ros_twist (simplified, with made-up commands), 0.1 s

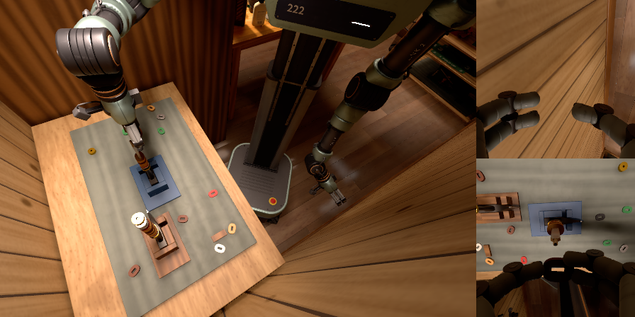R 380 -382 1058, 0 0 -100, -71 -71 0, 23, tips 0 -20 130, 12 16 129, -12 24 131. L 200 331 633, 18 71 -69, -77 -33 -54, 33, tips 0 26 130, 12 -24 131, -12 -24 131. Base. Camera 646 -92 1547, -49 -4 -87, -24 97 9

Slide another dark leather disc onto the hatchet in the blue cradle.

right_twist: {linear: {x: 0.020, y: -0.013, z: -0.011}, angular: {x: -0.09, y: -0.07, z: 0.13}}
right_gripper: {position: 0.009}
right_thumb: {thumb_x: 0.000, thumb_y: 0.000, thumb_z: 0.000}
right_index: {index_x: 0.000, index_y: 0.000, index_z: 0.000}
right_middle: {middle_x: 0.000, middle_y: 0.000, middle_z: 0.000}
left_twist: {linear: {x: 0.000, y: 0.000, z: 0.000}, angular: {x: 0.00, y: 0.00, z: 0.00}}
left_gripper: {position: 0.032}
left_thumb: {thumb_x: 0.000, thumb_y: 0.000, thumb_z: 0.000}
left_index: {index_x: 0.000, index_y: 0.000, index_z: 0.000}
left_middle: {middle_x: 0.000, middle_y: 0.000, middle_z: 0.000}
cmd_vel: {linear: {x: 0.000, y: 0.000}, angular: {z: 0.00}}
